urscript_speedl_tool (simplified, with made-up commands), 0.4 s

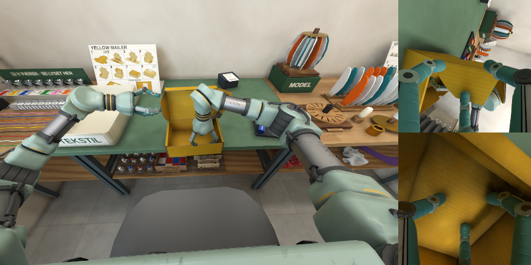R 16 493 400, 0 100 1, 11 1 -99, 67, tips 0 -42 146, 39 24 145, -32 19 145. L -180 342 468, 86 36 37, -3 -68 73, 68, tips 0 43 147, 37 -21 147, -36 -20 146. Base. Camera 1329, 0 74 68, 100 0 0

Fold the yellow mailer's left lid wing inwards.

right: speedl(in_tool([0.000, 0.000, 0.000, 0.00, 0.00, 0.00]), a=5)
right: rq_move(131)
right: set_thumb([0.000, 0.000, 0.000])
right: set_index([0.000, 0.000, 0.000])
right: set_middle([0.000, 0.000, 0.000])
left: speedl(in_tool([-0.024, 0.024, 0.077, 0.00, 0.00, 0.00]), a=5)
left: rq_move(126)
left: set_thumb([0.000, 0.000, 0.000])
left: set_index([0.000, 0.000, 0.000])
left: set_middle([-0.004, -0.003, 0.002])
set_base([0.000, 0.000, 0.000])
